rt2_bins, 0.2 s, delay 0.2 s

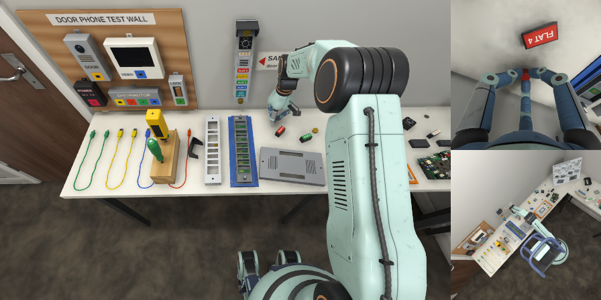R 602 -8 25, 1 1 -100, 0 100 1, 13, tips 0 -15 147, 12 7 147, -12 7 147. Base. Camera 42 209 682, 52 -1 -85, -1 -100 0

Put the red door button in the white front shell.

0 122 118 146 128 128 126 255 128 128 128 128 128 128 128 128 128 128 128 128
